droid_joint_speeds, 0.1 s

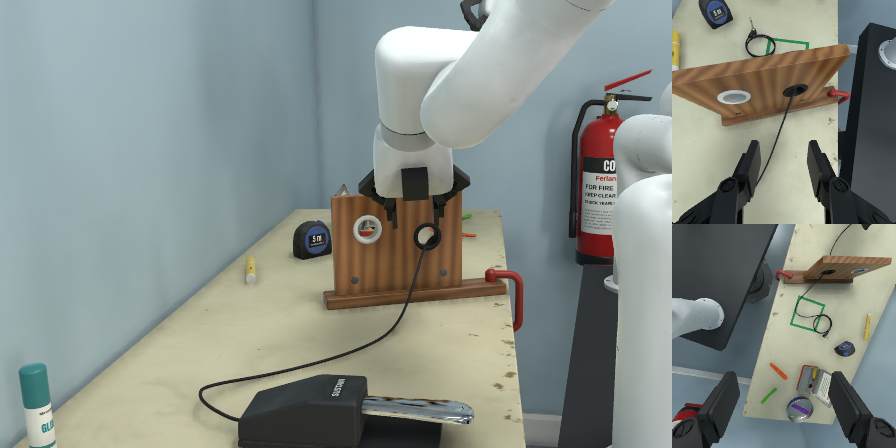R joints 35 -48 -16 122 -1 96 -95, 301 -270 374, 7 23 -97, 88 44 17, 89. L joints 54 -36 -29 158 23 31 -64, 370 103 164, 14 -60 -79, -96 -28 4, 50. Camera 121 1081 373, 34 -91 -22, -94 -34 -4

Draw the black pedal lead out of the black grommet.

[0.00, 0.01, 0.00, 0.00, 0.00, 0.00, 0.00, 0.00, 0.95, 0.06, -0.90, 0.10, 0.60, -0.59, -0.99, 0.44]
